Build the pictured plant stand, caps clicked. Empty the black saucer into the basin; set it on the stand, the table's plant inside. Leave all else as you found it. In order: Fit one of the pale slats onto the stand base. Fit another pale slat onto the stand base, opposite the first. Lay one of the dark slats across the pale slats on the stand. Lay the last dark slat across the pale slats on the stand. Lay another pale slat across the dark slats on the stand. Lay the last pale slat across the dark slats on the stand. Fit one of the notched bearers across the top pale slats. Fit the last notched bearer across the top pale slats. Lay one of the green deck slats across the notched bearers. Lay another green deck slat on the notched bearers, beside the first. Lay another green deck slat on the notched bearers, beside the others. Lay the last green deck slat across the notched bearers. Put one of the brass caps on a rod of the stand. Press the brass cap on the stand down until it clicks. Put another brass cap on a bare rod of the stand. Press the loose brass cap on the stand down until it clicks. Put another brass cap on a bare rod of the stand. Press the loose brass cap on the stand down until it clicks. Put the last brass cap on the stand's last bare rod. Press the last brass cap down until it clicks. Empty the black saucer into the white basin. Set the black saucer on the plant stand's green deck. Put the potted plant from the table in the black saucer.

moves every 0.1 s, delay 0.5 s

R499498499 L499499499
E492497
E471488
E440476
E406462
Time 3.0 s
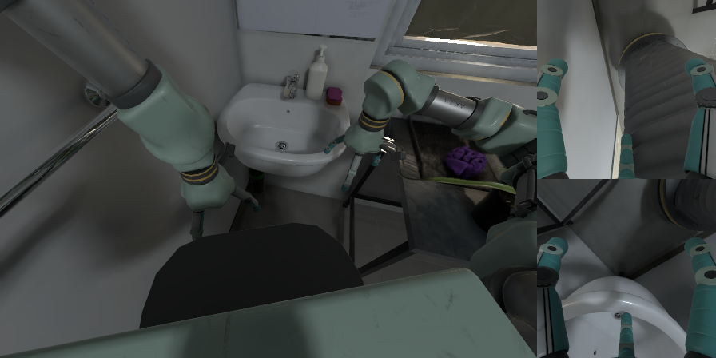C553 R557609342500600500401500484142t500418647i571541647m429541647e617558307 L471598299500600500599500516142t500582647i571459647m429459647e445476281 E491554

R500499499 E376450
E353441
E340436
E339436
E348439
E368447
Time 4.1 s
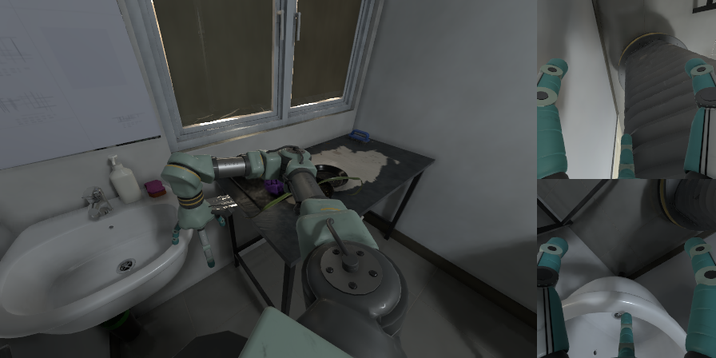C531 R442617339500600500457500410142t500418647i571541647m429541647e505566368 L428606243500600500543500590142t500582647i571459647m429459647e428484212 E436532

hold
hold
hold
hold
R501496499 L501497499
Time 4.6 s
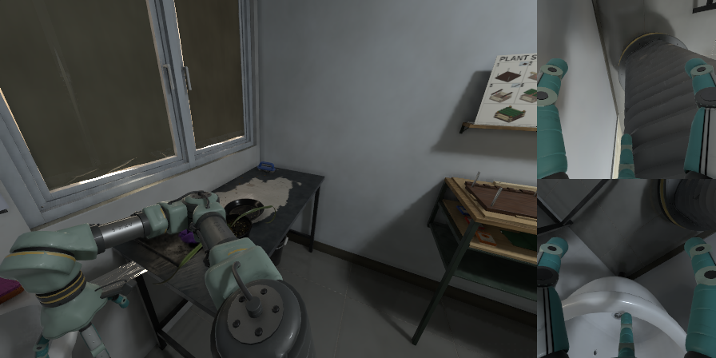C523 R405620310500600500492500400142t500418647i571541647m429541647e454570360 L427610216500600500508500600142t500582647i571459647m429459647e438487187 E414523

R501492499e499494499 L501493499e498495500
R501485499e499487499 L501486499e498488500
R501477499e499479499 L501478499e498480500
R501471499e499474499 L501472499e498475497
R501467499e498471499 L501467499e499473494
R501468499e499472499 L501469499e499473496
R501471499e499474499 L501471499e498474498
R501473499e499475499 L501473499e497475500
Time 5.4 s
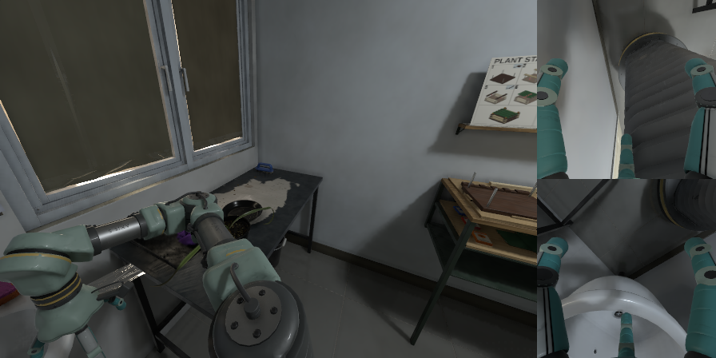C523 R405620310500600500492500400142t500418647i571541647m429541647e454570360 L427609215500600500508500600142t500582647i571459647m429459647e438487186 E414523

R501473499e499474499 L501473499e497475500
R501472499e499473499 L501472499e497475500
R501471499e499473499 L501472499e497474500
R501470499e499472499 L501471499e498473499
R501470499e499473499 L501471499e498474499
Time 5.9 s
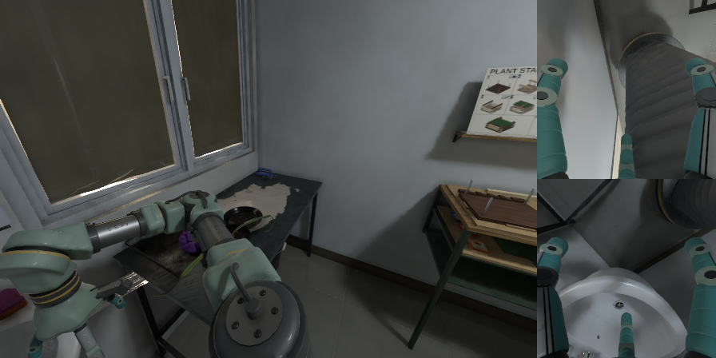C523 R405618310500600500492500400142t500418647i571541647m429541647e453569360 L427608216500600500508500600142t500582647i571459647m429459647e439486185 E414523

R501471499e499473499 L501472499e498475499
R501473499e499475499 L501474499e497476500
R501474499e499475499 L501474499e497476501
R501473499e499474499 L501473499e497475500
R501472499e499474499 L501472498e497474500
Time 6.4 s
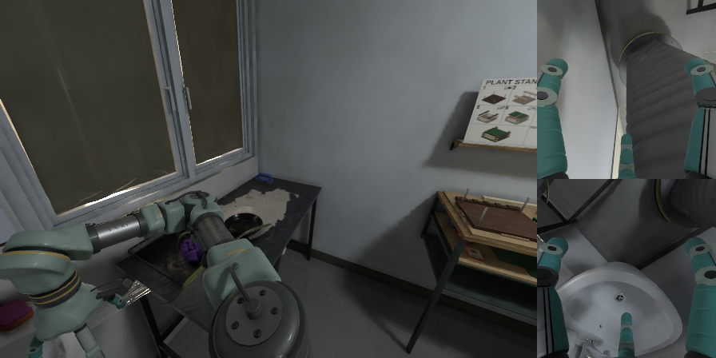C523 R405619310500600500492500400142t500418647i571541647m429541647e454569360 L427608216500600500508500600142t500582647i571459647m429459647e439487185 E414523

R501474499e499474499 L501475498e496475503
R501480498e499479499 L501481498e495479507
R501488498e499486499 L502489499e495488506
hold
hold
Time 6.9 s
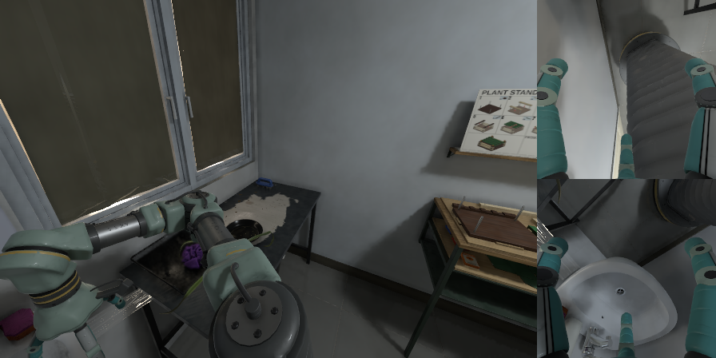C523 R405618310500600500492500400142t500418647i571541647m429541647e454569360 L427608216500600500508500600142t500582647i571459647m429459647e439486185 E414523

hold
R501497499
hold
hold
B499499499
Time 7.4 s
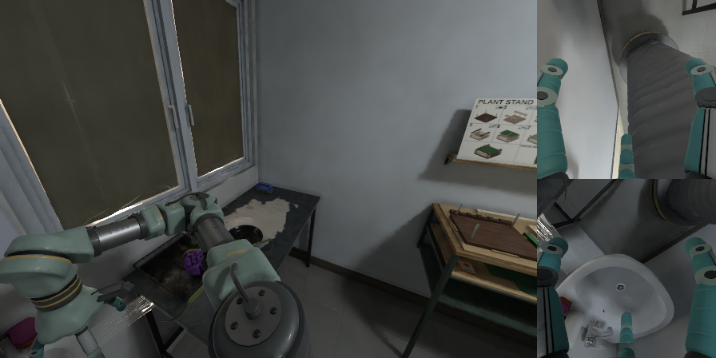C523 R405621310500600500493500400142t500418647i571541647m429541647e454570360 L427610215500600500508500600142t500582647i571459647m429459647e438487187 E414523

B496497494
B491492484
L502498500 B486486473
B479481463
B473476454
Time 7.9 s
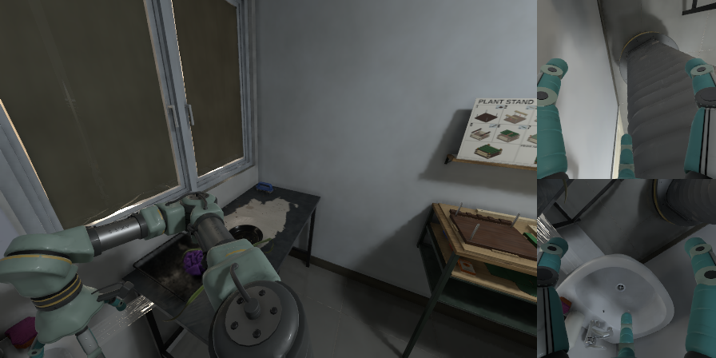C523 R405620310500600500492500400142t500418647i571541647m429541647e454570360 L427610215500600500508500600142t500582647i571459647m429459647e438487187 E414523

B468472444
B464468436
B459466429
B455463424
B453461419
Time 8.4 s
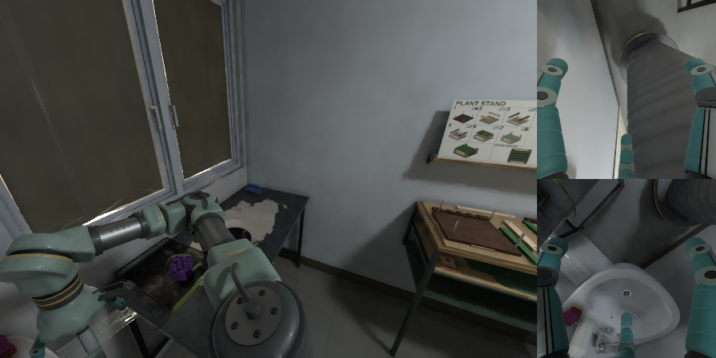C522 R406620310501600500492500400142t500418647i571541647m429541647e456570361 L428610216500600500508500600142t500582647i571459647m429459647e440487188 E414523

B451460416
B450459414
B449458413
B449458414
B450459416
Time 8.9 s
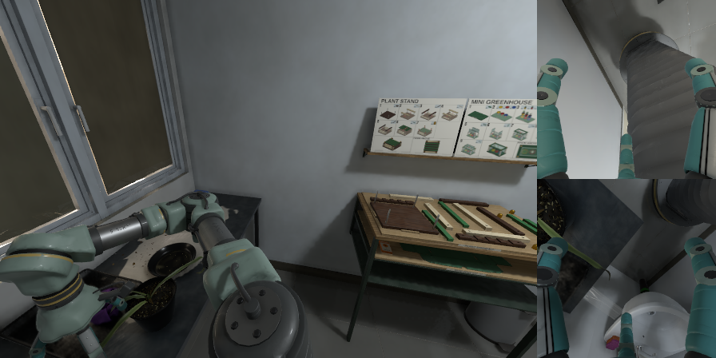C523 R406620310501600500492500400142t500418647i571541647m429541647e455570360 L428610216500600500508500600142t500582647i571459647m429459647e440487187 E414523

B453461419
B456463423
B459466429
B463469437
B469473445
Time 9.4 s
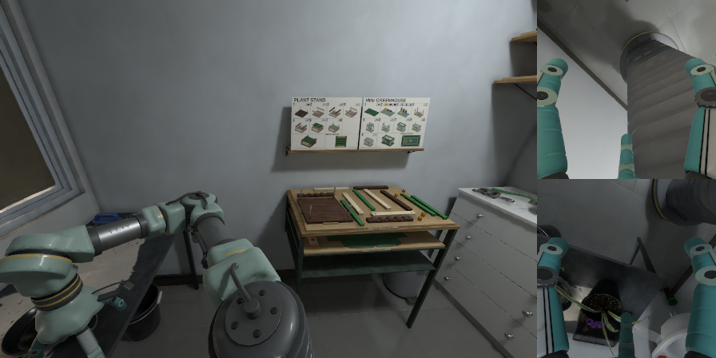C523 R406620309500600500492500400142t500418647i571541647m429541647e454570359 L427610215500600500508500600142t500582647i571459647m429459647e439487186 E414523

B474477454
B479482463
B485486473
B491492484
B497496493
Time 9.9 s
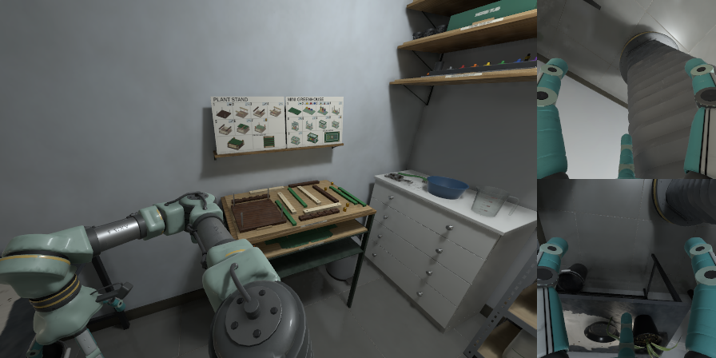C523 R405620309500600500492500400142t500418647i571541647m429541647e453570358 L427609215500600500508500600142t500582647i571459647m429459647e438487185 E414523

B500495493
B503489486
B503481475
B504473465
B504465456
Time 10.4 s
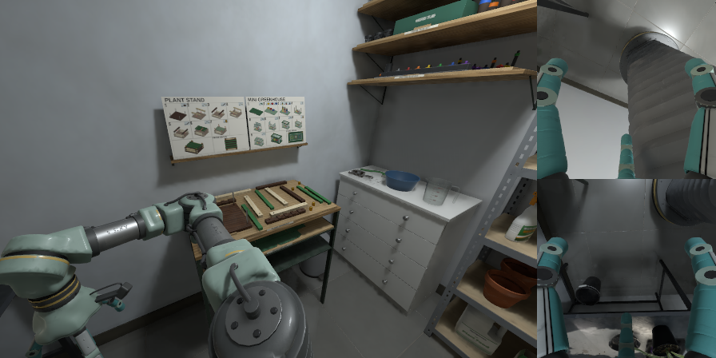C523 R404620309500600500492500400142t500418647i571541647m429541647e452570358 L426609215500600500508500600142t500582647i571459647m429459647e437487185 E414523

B504458448
B504453440
B505448433
B506444428
B506440423
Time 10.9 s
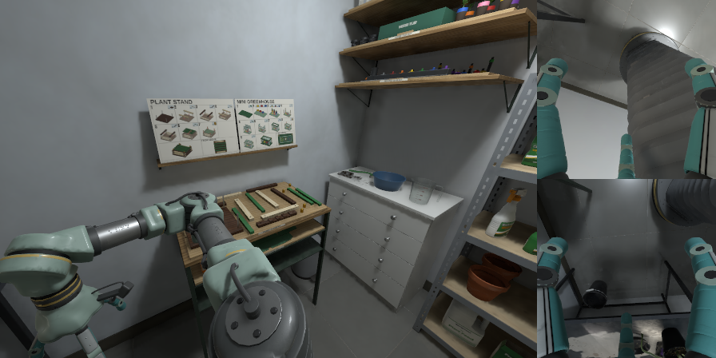C522 R405620311501600500492501400142t500418647i571541647m429541647e455570362 L427610216500600500508500600142t500582647i571459647m429459647e439487189 E414523

B505438419
B505435416
B505434416
B505434416
B505436417
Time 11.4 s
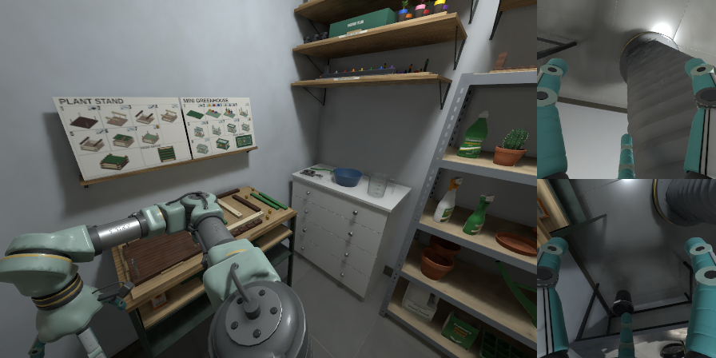C522 R405620310500600500492500400142t500418647i571541647m429541647e454570360 L427610216500600500508500600142t500582647i571459647m429459647e439487187 E414523

B505438420
B505441424
B505445429
B505449434
B505455442
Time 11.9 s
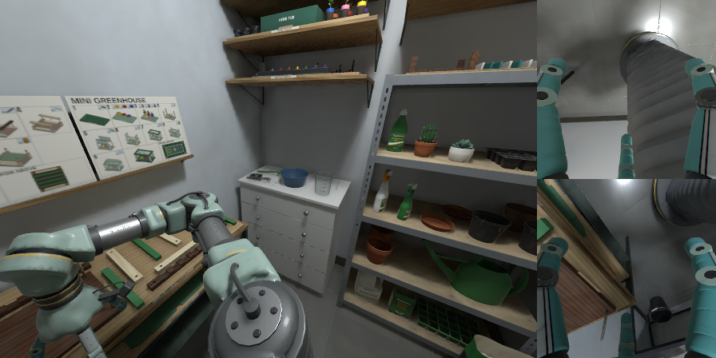C523 R406620310500600500492500400142t500418647i571541647m429541647e455570359 L427610215500600500508500600142t500582647i571459647m429459647e439487186 E414523

B505461450
B504468458
B503474467
B502482477
B502490487
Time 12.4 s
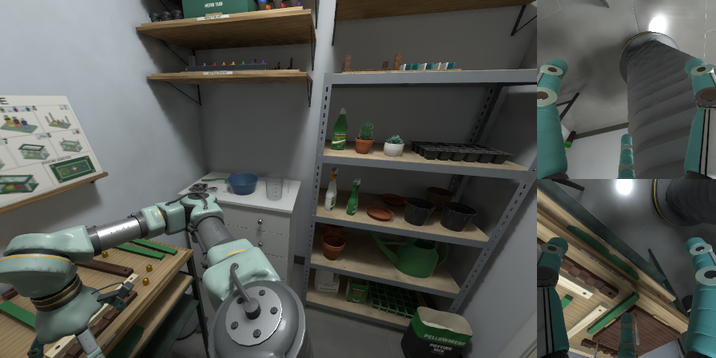C523 R406620309500600500492500400142t500418647i571541647m429541647e454570359 L427609215500600500508500600142t500582647i571459647m429459647e439487185 E414523

hold
hold
hold
hold
hold
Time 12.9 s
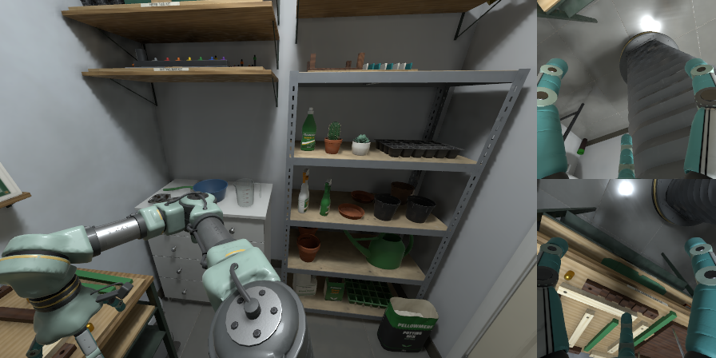C523 R405620309500600499492500400142t500418647i571541647m429541647e454569358 L427609214500600500508500600142t500582647i571459647m429459647e438487185 E414523

hold
hold
hold
hold
R508497503500498500500t500503500i497498500m503498500 L499499494500506500500t500497500i497502500m503502500
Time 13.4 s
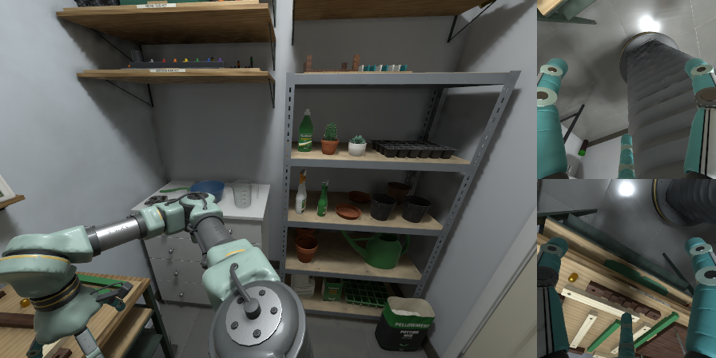C522 R405620310500600500493500400142t500418647i571541647m429541647e454570360 L427610215500600500508500600142t500582647i571459647m429459647e438487187 E414523

R517495510500496500500t500512500i490494500m510494500 L496499490500513500500t500488500i490506500m510506500
R530492520500492500500i490494500m510494500 L492498484500523500500t500488500i490506500m510506500
R540489526500489500500t500510499i491495499m509495499 L488498478500531500500t500490500i490505500m510505500
R547486532500487500500t500507499i491495499m509495499 L486498473500537501500t500493500i491505500m510505500
R550485534500486500500t500506500i490495500m510495500 L486499470500539501500t500494500i490506500m510506500
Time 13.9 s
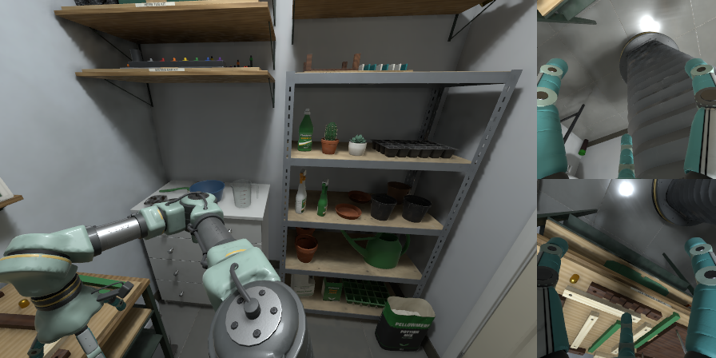C523 R405620310500600500492500400142t500418647i571541647m429541647e454570359 L427610215500600500508500600142t500582647i571459647m429459647e438487186 E414523

R551486533501486500500t500506500i489494500m511494500 L486499468500540500500t500495500i491506500m509506500e480522438
R550488529501487500500t500506500i489494500m511494500 L487499467500540500500t500494500i491506500m509506500e478533426
R541490521500490500500t500507500i490494500m510494500 L487499466500540500500t500493500i490506500m510506500e479544417
R530493514500493500500t500508500i490494500m510494500 L488499464500539501500t500492500i490505500m510506500e484552416
R517495507t500508500i490494500m510494500 L489500463500539501500t500492500i490505500m510506500e490556420
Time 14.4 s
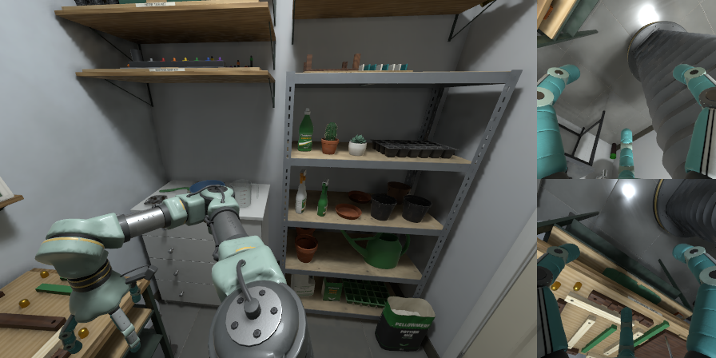C523 R417617318500600500504500400118t500432646i558533647m442533647e467567366 L423609209500600500539500592118t500568647i558466647m442466647e433490174 E414523

Rt500509500i490494500m510494500 L490500462500540500500t500492500i490506500m510506500e497559426
R503498500t500509500i490494500m510494500 L491500461500540500500t500492500i490506500m511506500e505554435
Rt500510500i496497500m504497500 L493500460499540500500t500492500i490506500m509505500e513543444
Rt500512500i496497500m504497500 L495500460499540501500t500489500i495503500m505503500
Rt500512500i497498500m503498500 L497500460499540501500t500488500i496502500m503502500
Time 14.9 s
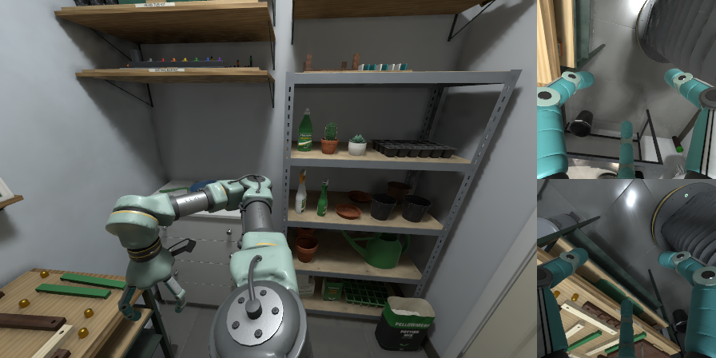C523 R435613330500600500521500402088t500442646i542525647m458525647e491561371 L417609196500600500584500555089t500558647i544475647m457475647e425503144 E414523

Rt500501500i496498499m504498499 L499501460500540500500t500488500
Rt500508498i486492496m514492496 L501501460500540500500t500495498i491505497m509505497
Rt500502500i499500500m501500500 L502501460500540500500t500497500i499500500m501500500
Rt500510498i492495497m508495497 L503501460500540500500t500498500
Rt500501501i506503502m494503502 L505501461499540500500
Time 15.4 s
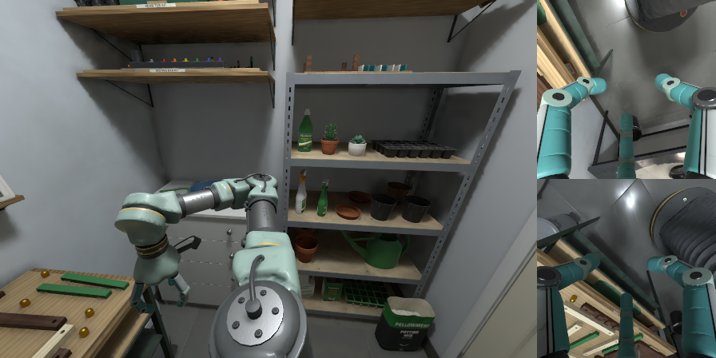C522 R437613331500600500522500402062t500457646i532518647m468518647e494561372 L413609180500600500600500500060t500545647i530483647m470483647e428524117 E414523

L506502462499540500500i502499500
Rt500498501 L508502464499541501500
Ri503502501 L509502464500541500500
Rm499501500 L510502465500541500500
L511502466500540500500
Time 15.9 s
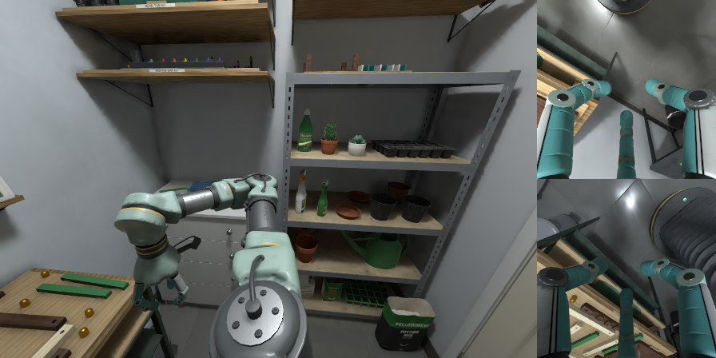C522 R437613331500600500522500402044t500466646i524514645m476514645e494561372 L412610164500600501584501445047t500534647i526484646m474485646e440535101 E414523

L511502468499540501500
L512502469499540500500
L512502471499539500500
L512502473499537500500
L511501478500531500500
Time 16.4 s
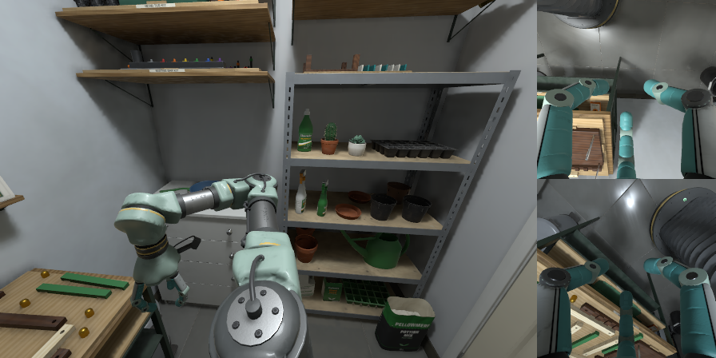C522 R437613331500600500522500402050t500467646i529516647m472516647e494561372 L415611149500600501539501408049t500533647i528483646m472484647e454546090 E414523

L509500484500523500500
L505500491500513500500
hold
hold
hold
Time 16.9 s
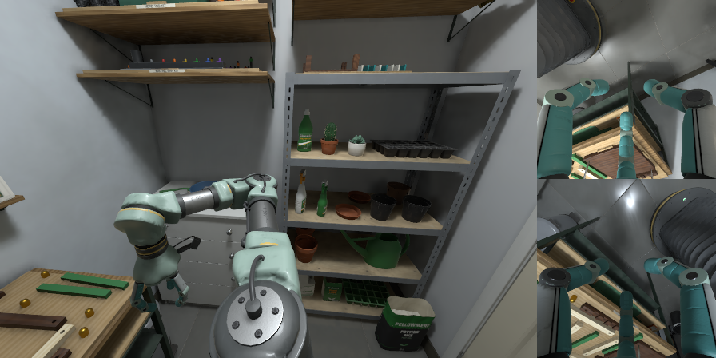C522 R437613331500600500522500402050t500467646i529516647m471516646e493561372 L419613136500600500484500401049t500533647i528483646m472484647e468555084 E414523

L501499500500500500500
hold
hold
hold
L502498500
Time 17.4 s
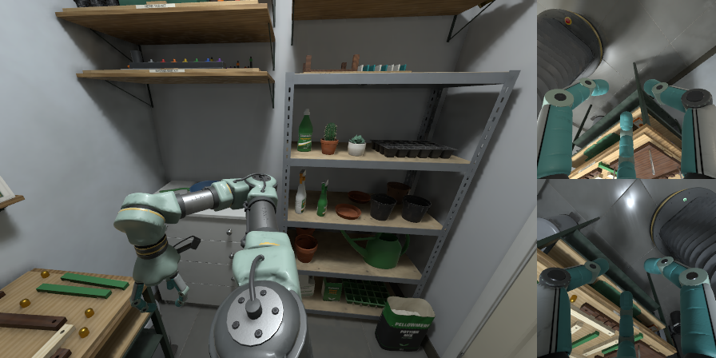C522 R437613331500600500522500402050t500467646i529516647m471516646e493561372 L421613132500600500463500407049t500533647i528483646m472484647e472558083 E414523

R502498500
L502497500
L502498500
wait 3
E506500
E525501
E555502
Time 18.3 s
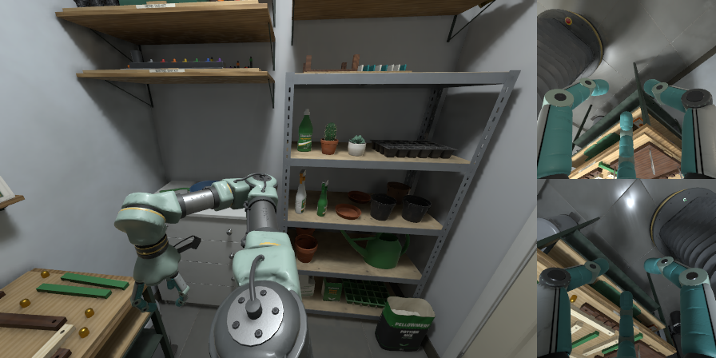C522 R437612331500600500522500402050t500467646i529516647m471516646e494561372 L422613132500600500463500407049t500533647i528483646m472484647e472558083 E414523

E590504
E621505
E645506
E659506
E662506
E654506
R501499499 E636505
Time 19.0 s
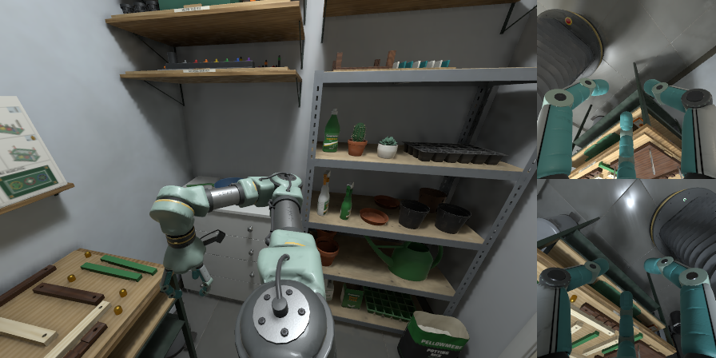C523 R455612340500600500505500400050t500467646i529516647m471516646e518561371 L407613146500600500448500414049t500533647i528483646m472484647e449558089 E424523

E609504
E574502
hold
hold
hold
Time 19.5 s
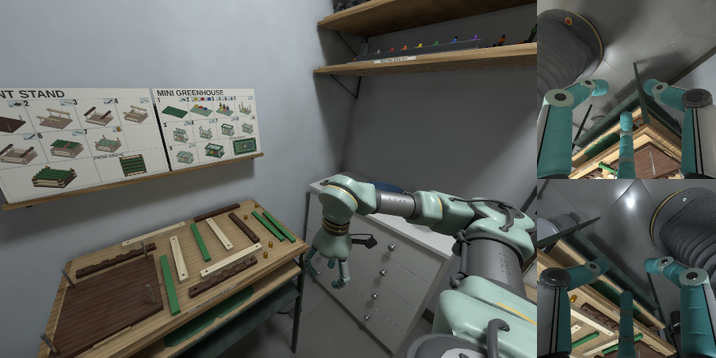C525 R547611338500600500434500425050t500467646i529516647m471516646e614560316 L377612233500600500403500475049t500533647i528483646m472484647e367557163 E468525

hold
hold
hold
hold
B502501500
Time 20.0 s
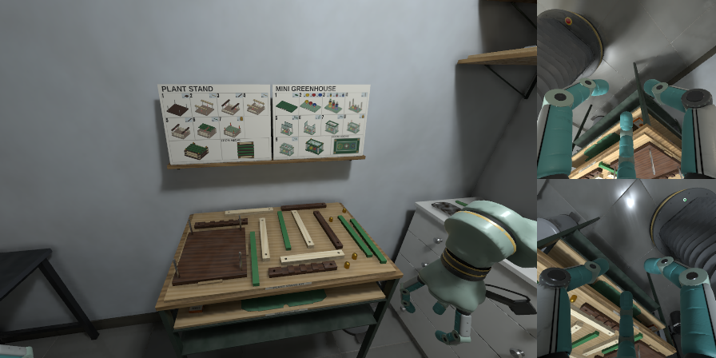C525 R586611310500600500410500456050t500467646i529516647m471516646e639560265 L388612280500600500401500514049t500533647i528483646m472484647e353557219 E491526

B509504502
B520508504
B531513506
B540517507
B547521509
B553523510
B557525511
